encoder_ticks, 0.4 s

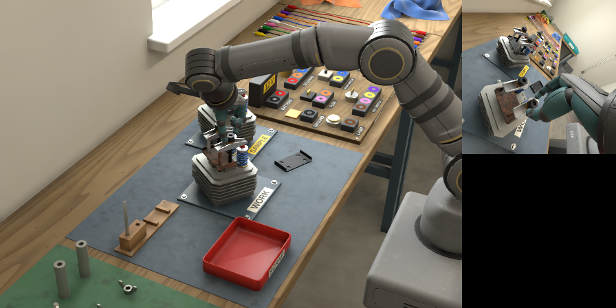R joints -16 35 0 74 -33 89 120, 520 25 159, 0 0 -100, -15 -99 0, 15, tips 13 20 105, 13 58 105, 5 37 62. Torso joints 498. Base. Camera 9 1082 887, 36 -75 -55, -90 -44 2
1866,2442,2044,2886,1673,3061,3414,15,13,20,105,13,58,105,5,37,62,498,0,0,2048

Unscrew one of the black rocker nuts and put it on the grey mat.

1866,2445,2044,2891,1673,3054,3419,13,12,22,105,13,57,105,5,37,62,498,0,0,2048
